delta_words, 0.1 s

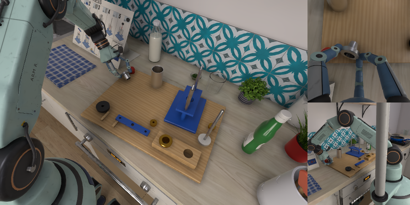R -138 544 628, 45 83 -31, -79 22 -57, 30, tips 0 -53 149, 7 5 144, -6 5 143. Base. Camera 590, 4 77 64, 100 -5 0

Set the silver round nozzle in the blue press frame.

R up 19 near 1 tipaway 5 cw 7 tipright 1 close 15t500520498i487490490m512488490 B500500500
